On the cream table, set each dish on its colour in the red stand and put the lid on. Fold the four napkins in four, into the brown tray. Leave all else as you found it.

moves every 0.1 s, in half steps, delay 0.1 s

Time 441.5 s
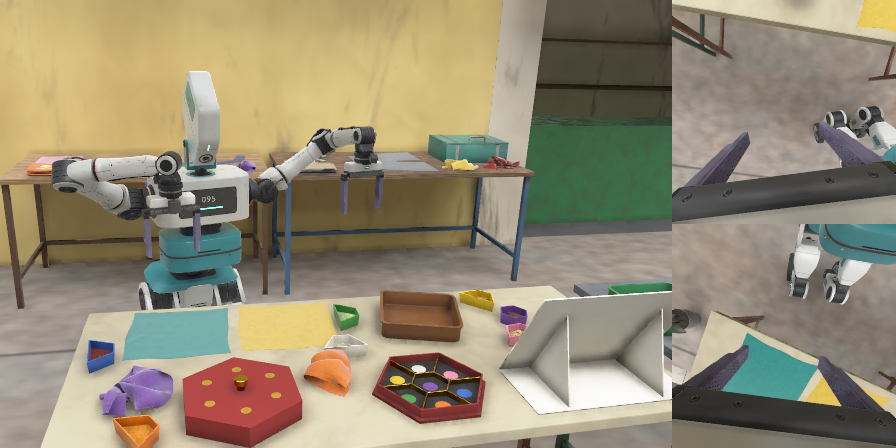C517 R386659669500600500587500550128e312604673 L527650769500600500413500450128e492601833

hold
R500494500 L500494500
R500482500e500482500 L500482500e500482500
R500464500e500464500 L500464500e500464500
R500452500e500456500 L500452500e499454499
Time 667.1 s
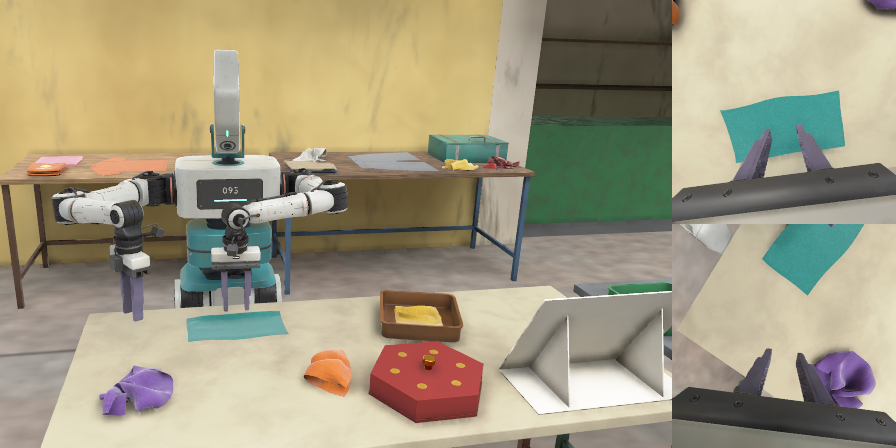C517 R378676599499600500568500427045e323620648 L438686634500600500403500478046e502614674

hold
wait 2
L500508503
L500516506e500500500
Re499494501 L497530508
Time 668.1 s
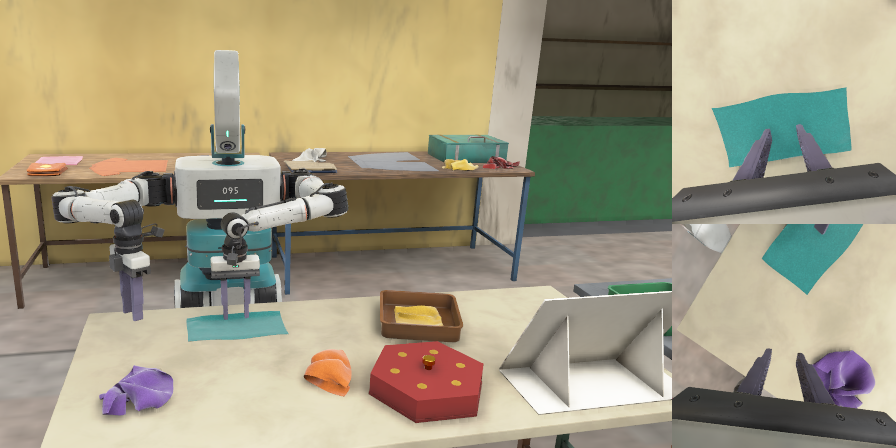C517 R378676599499600500568500427045e323619648 L437695637500600500403500477046e502617673

L500520503
L500518500
L500516500
L500512500
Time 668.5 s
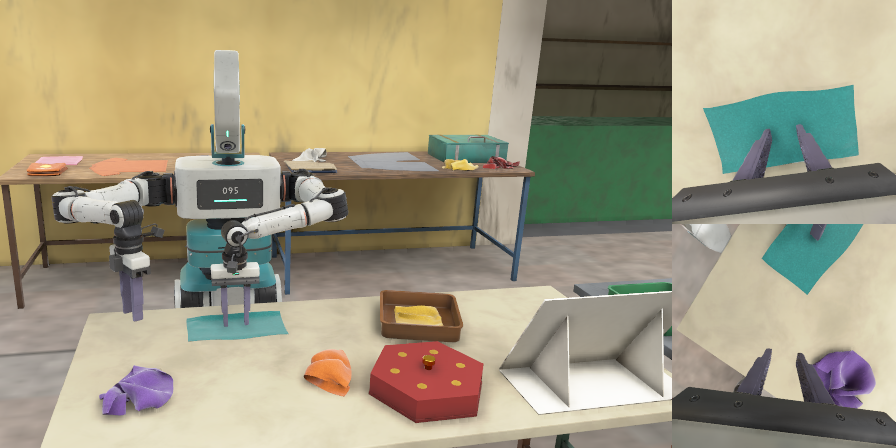C517 R378676599499600500568500427045e323619648 L437700637500600500403500477046e502620673

L500506500
L500504500500500500497
hold
hold
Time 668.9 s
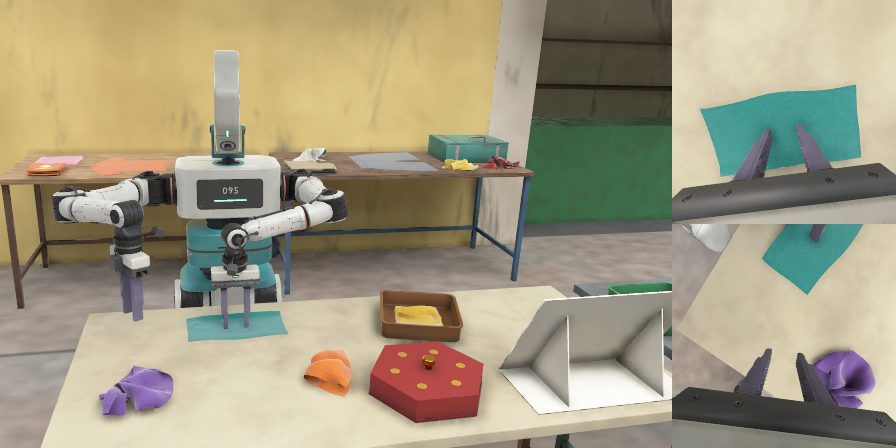C517 R378676599499600500568500427045e323619648 L437701637500600500403500477043e502620673

hold
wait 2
L500504500500500500497
hold
hold
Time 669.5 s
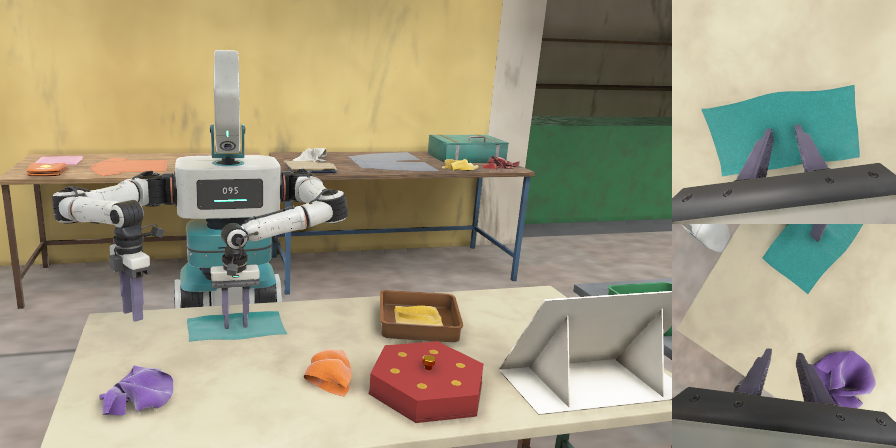C517 R378676599499600500568500427045e323619648 L437701637500600500403500477040e502620673

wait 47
L501504499500500500494
hold
hold
hold
hold
hold
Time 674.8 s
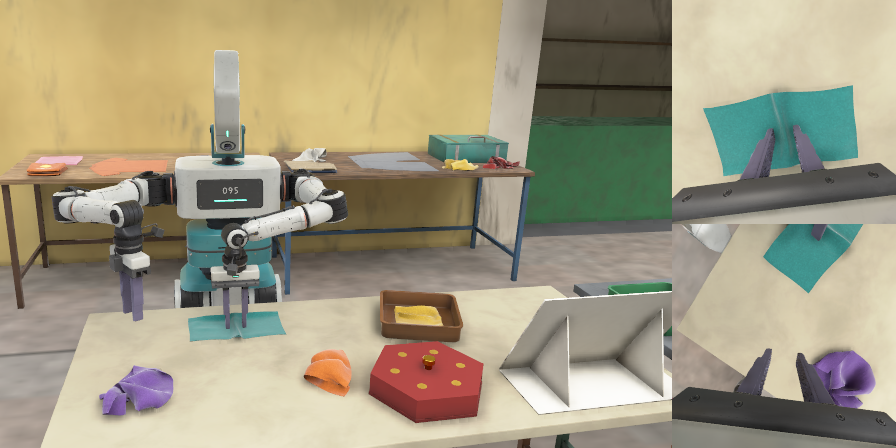C517 R378676599499600500568500427045e323619648 L437701637500600500403500477034e502620673

L501504501500500500495
hold
hold
hold
L500504500500500500494
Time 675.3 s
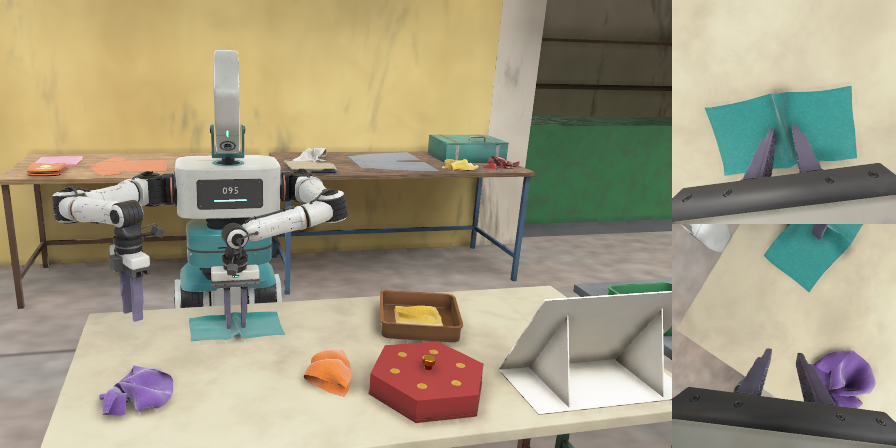C517 R378676599499600500568500427045e323619648 L437701637500600499403500477029e502620673

hold
hold
hold
L500504500500500500495
hold
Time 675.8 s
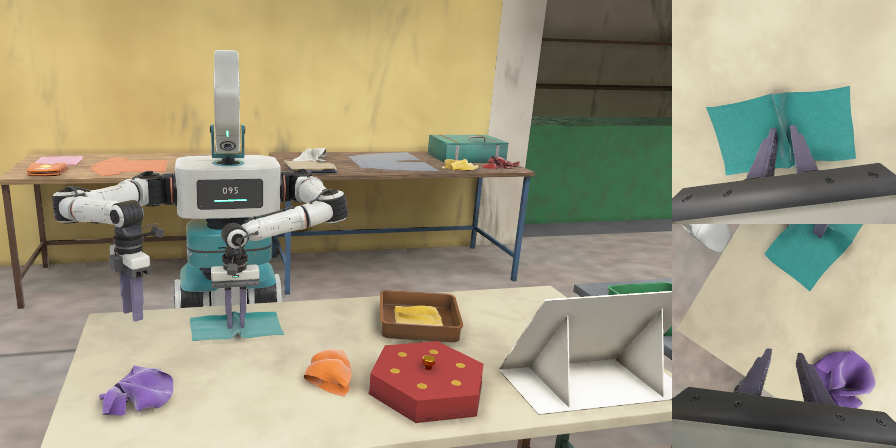C517 R378676599499600500568500427045e323619648 L437701637500600499403500477019e502620673

hold
hold
L500504500500500500494
hold
hold
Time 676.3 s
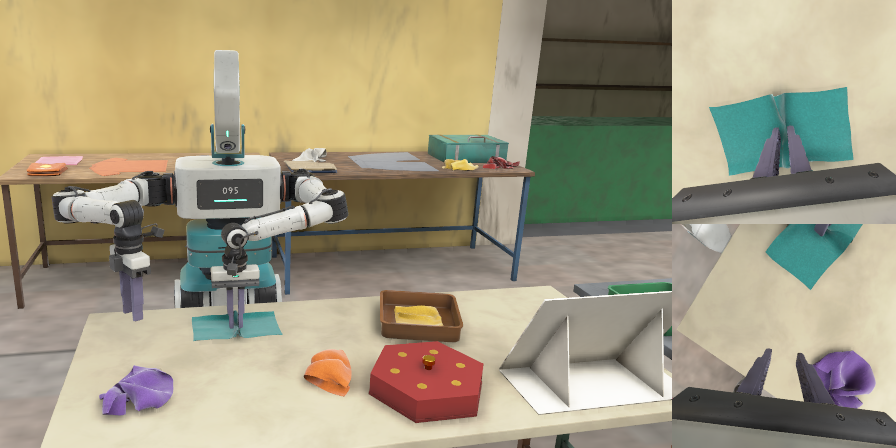C517 R378676599499600500568500427045e323619648 L437701637500600499403500477014e502620673

hold
L500504500501500501493
L500504500501500501493
hold
hold
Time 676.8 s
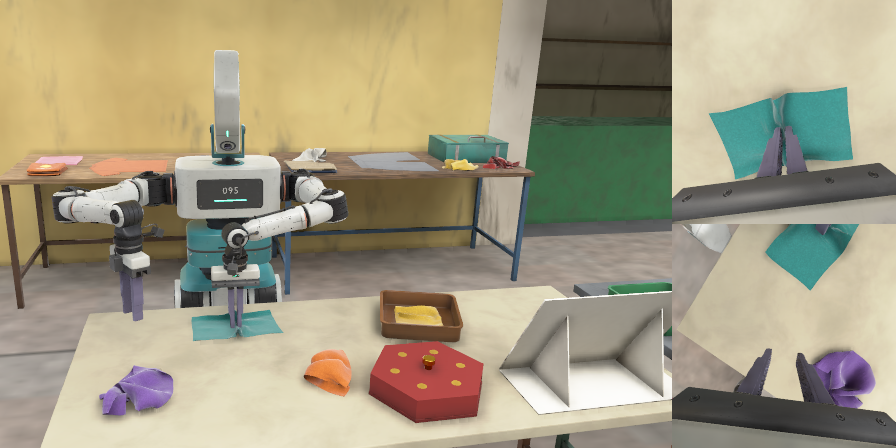C517 R378676599499600500568500427045e323619648 L437700637500600499403500477007e502620673

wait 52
L501502501
L501496501
L501484501
L501474501
L500466500
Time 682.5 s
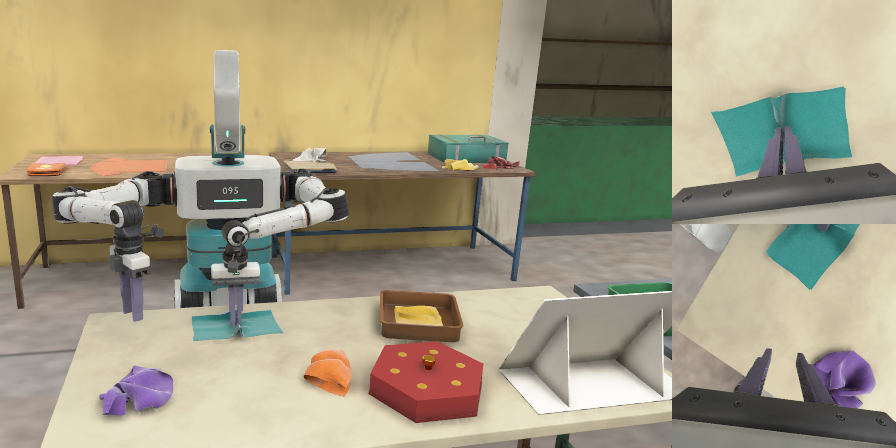C517 R378676599499600500568500427045e323619648 L437697637500600500403500477005e502619673

L499464501501502499495
L500462500e496472501
L499460501
L500458500
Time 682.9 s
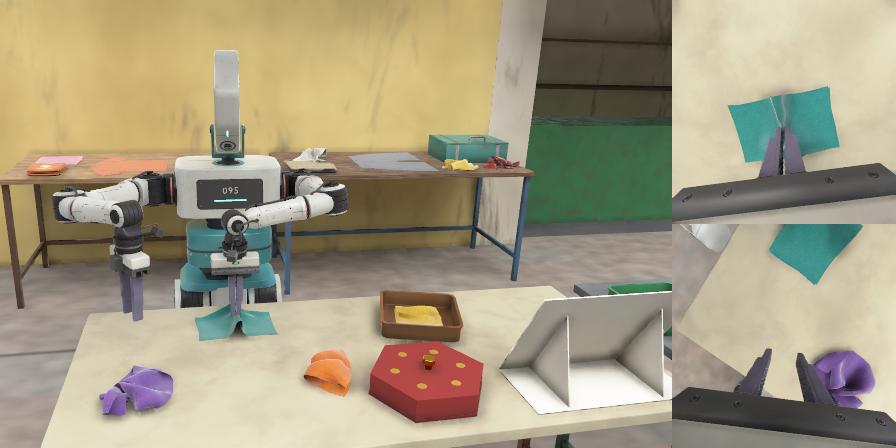C517 R378676599499600500568500427045e323619648 L437689638500600500402500478003e502613674

L500456500
L500452500
L500452500
L501452499
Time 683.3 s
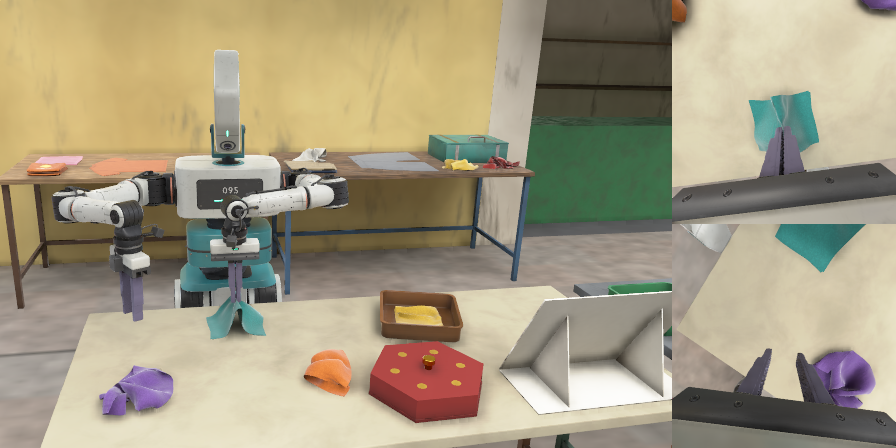C517 R378676599499600500568500427045e323619648 L437678638500600500402500478003e502609675

L506452500
L518456502
L532462505500502500500
L546466509500506500500
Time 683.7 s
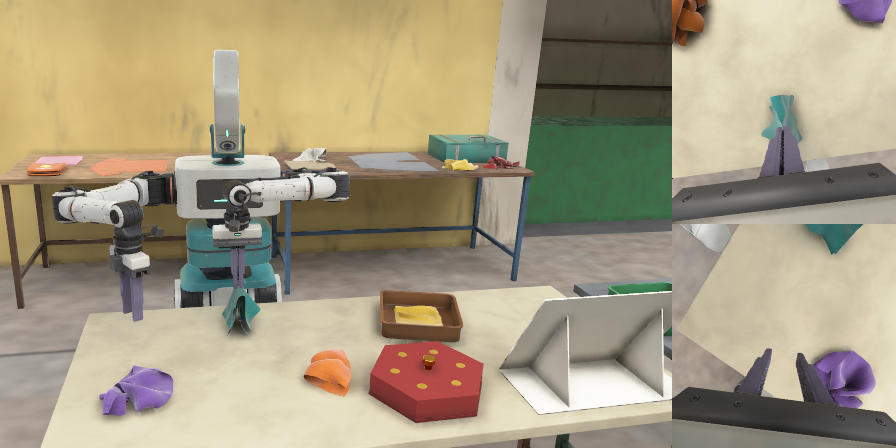C517 R378676599499600500568500427045e323619648 L441669638500600500402500478003e505605677

L555468509500506500500e540482526
L561472509501506499500
L563478509501506499500
L567486514500506500500
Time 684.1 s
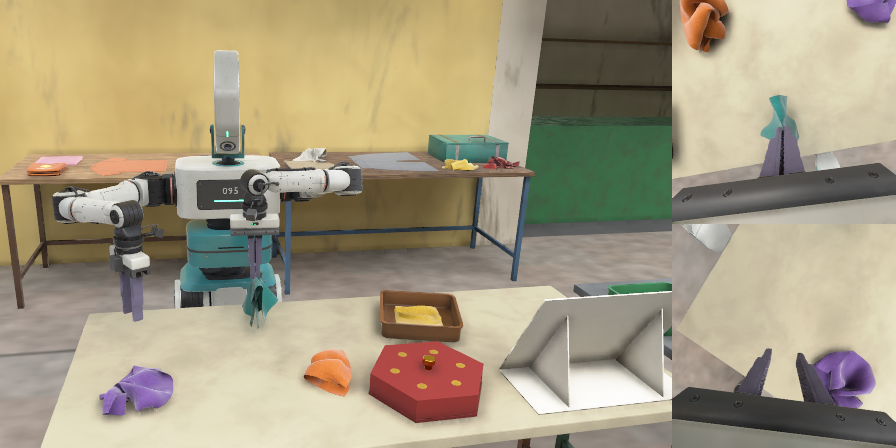C517 R378676599499600500568500427045e323619648 L454663640500600500401500483003e515602683

L573492517500506500500
L574498515501506499500
L576500514501508499500e549504541
L577500516501508499500e548502546
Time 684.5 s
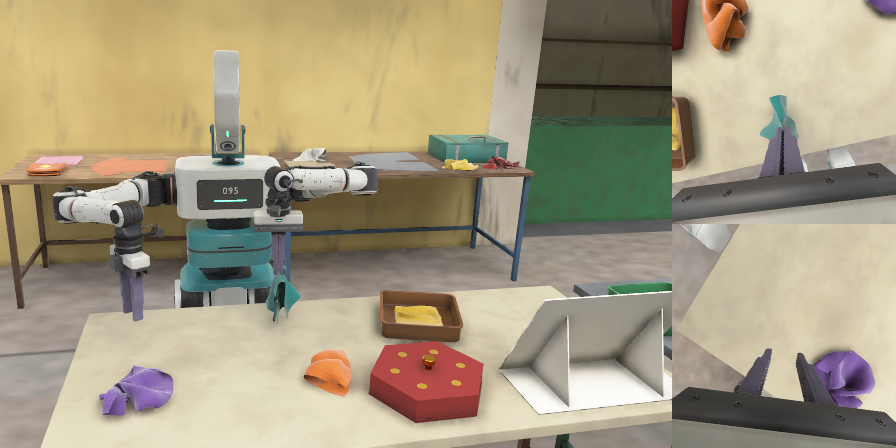C517 R378676599499600500568500427045e323619648 L470661644500600500401500488003e527604692

L577500518500506500500
L576500517500506500500
L576500514501508499500
L577500516501508499500
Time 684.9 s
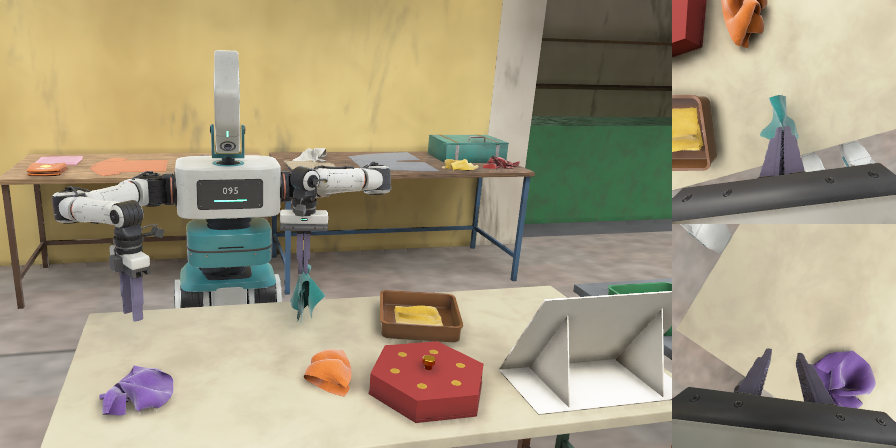C517 R378676599499600500568500427045e323619648 L487661647500600500400500494003e537606702

L576500517499506499500
L572500515499506499500
L566500515501506499500
L549500512501504499500e516498532
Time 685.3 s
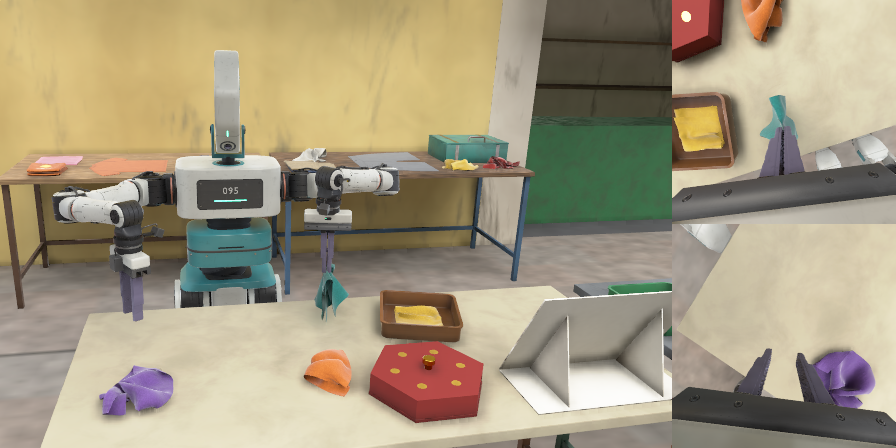C517 R378676599499600500568500427045e323619648 L503661651500600500400500499003e543609712

L531500507500504500500e508498517
L513498502
hold
hold
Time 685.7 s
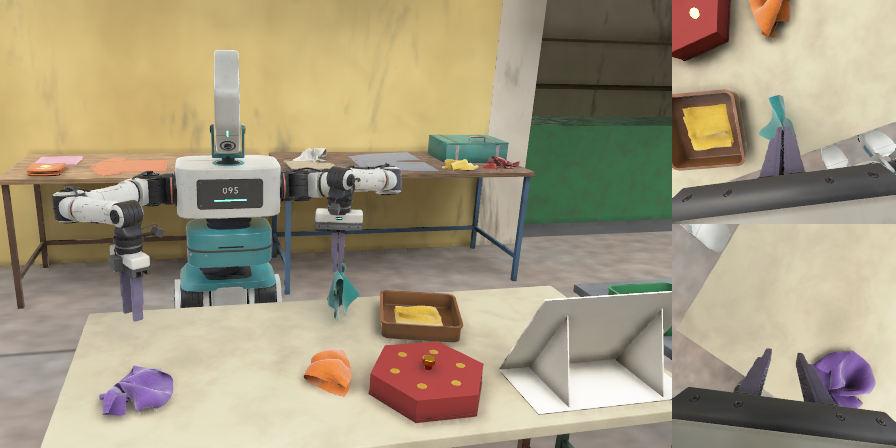C517 R378676599499600500568500427045e323619648 L507661652500600500400500500003e544609715

L500500500
hold
hold
hold
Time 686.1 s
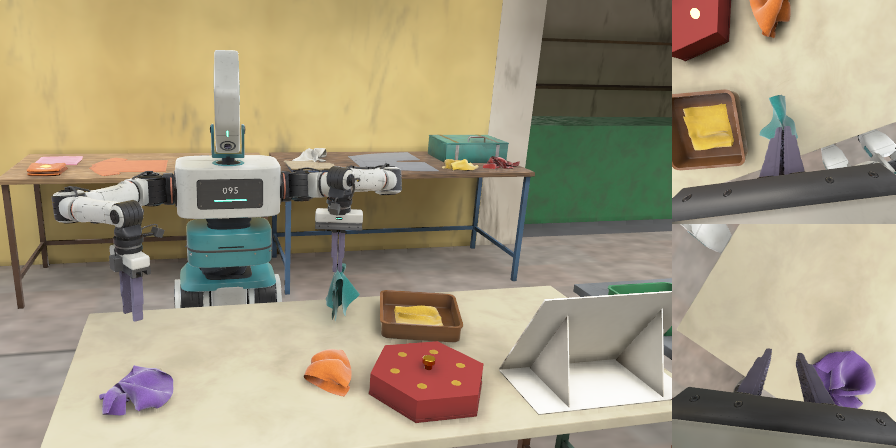C517 R378676599499600500568500427045e323619648 L507661652500600500400500500003e544609715

hold
hold
hold
hold
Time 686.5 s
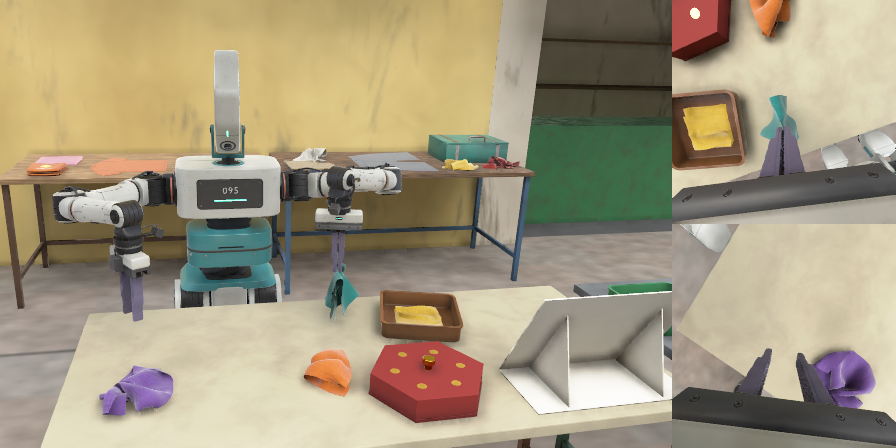C517 R378676599499600500568500427045e323619648 L507661652500600500400500500003e544609715

hold
hold
hold
hold
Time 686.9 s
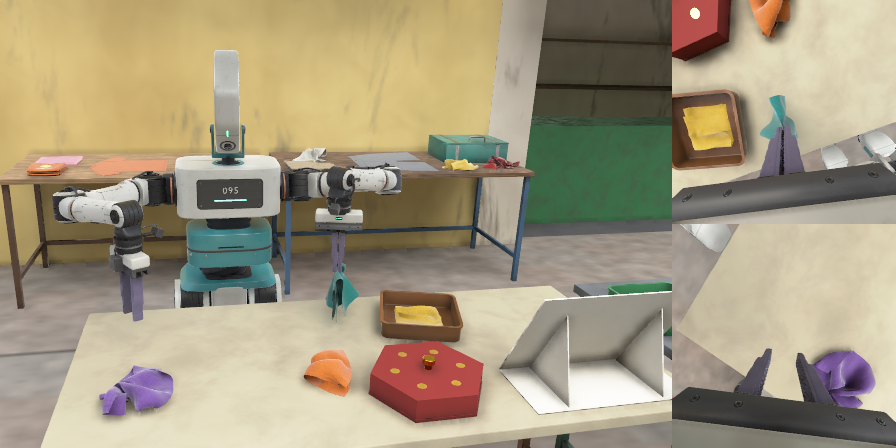C517 R378676599499600500568500427045e323619648 L507661652500600500400500500003e544609715

hold
hold
hold
hold
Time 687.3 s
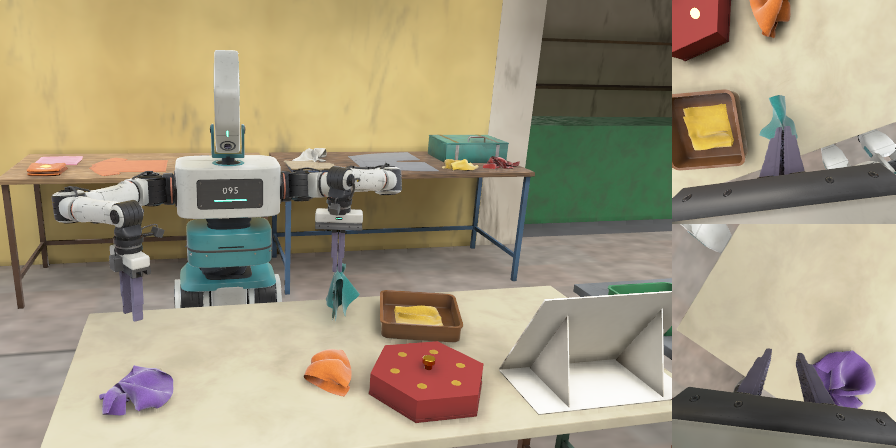C517 R378676599499600500568500427045e323619648 L507661652500600500400500500003e544609715

hold
hold
hold
hold
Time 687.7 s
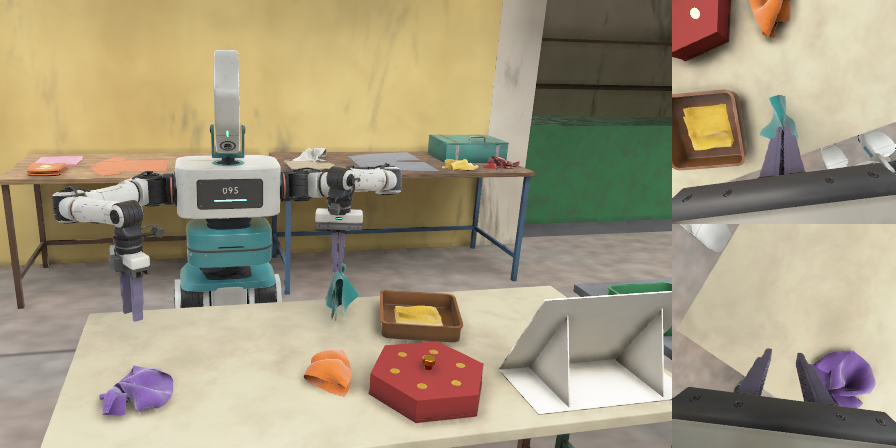C517 R378676599499600500568500427045e323619648 L507661652500600500400500500003e544609715

hold
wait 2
L506498503500496500500
L511496509500490500500
L522494518500480500500
